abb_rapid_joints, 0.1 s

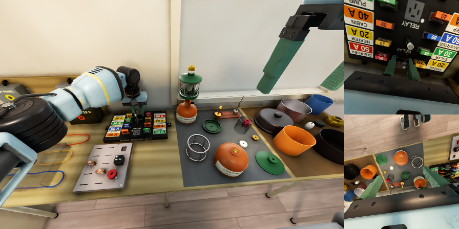R joints 9 135 60 110 -41 98 -124, 365 -231 363, 0 0 -100, 0 100 0, 110. L joints 118 11 -92 46 91 -87 35, 670 130 42, 0 -1 -100, 1 100 -1, 28. Torso joints 366. Base. Camera 211 -7 453, 73 -6 -68, -8 -100 0
T_ROB_R: MoveAbsJ [8.5,135.1,59.8,110.2,-40.8,97.6,-124.4], vmax, fine, tool0;
T_ROB_R: g_MoveTo 110.0;
T_ROB_L: MoveAbsJ [118.1,10.9,-91.7,46.4,90.6,-87.1,35.0], vmax, fine, tool0;
T_ROB_L: g_MoveTo 27.7;
Set_torso [366.1];
Set_base [0.0,0.0,0.0];

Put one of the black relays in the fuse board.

T_ROB_R: MoveAbsJ [8.5,135.0,59.8,110.2,-40.8,97.6,-124.4], vmax, fine, tool0;
T_ROB_L: MoveAbsJ [118.1,11.2,-91.7,47.1,90.6,-87.1,35.4], vmax, fine, tool0;
T_ROB_L: g_MoveTo 38.7;
Set_base [0.1,0.0,0.0];
